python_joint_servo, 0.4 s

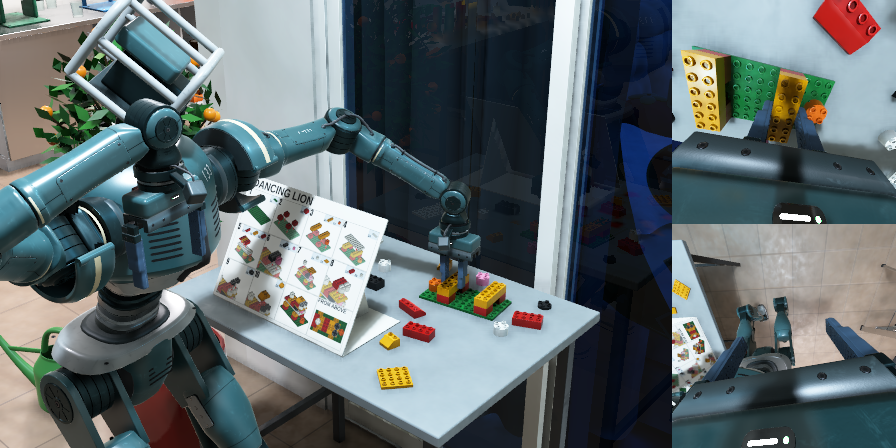R joints 130 54 -84 123 -48 107 -104, 279 -198 436, 0 0 -100, 1 -100 0, 110. L joints 67 87 -97 73 99 -60 -110, 329 632 44, 1 0 -100, -100 5 0, 32. Torso joints 377. Base. Camera 1107 -982 988, -52 75 -41, 83 55 -3
right.servo_j([2.277, 0.949, -1.470, 2.143, -0.833, 1.872, -1.815])
right.gripper.move(0.110)
left.servo_j([1.170, 1.519, -1.701, 1.269, 1.720, -1.054, -1.912])
left.gripper.move(0.032)
torso.move(0.377)
base.move(0.000, 0.000, 0.000)

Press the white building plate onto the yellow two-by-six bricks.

right.servo_j([2.276, 0.949, -1.471, 2.144, -0.834, 1.872, -1.815])
left.servo_j([1.173, 1.516, -1.698, 1.265, 1.721, -1.068, -1.913])
left.gripper.move(0.060)
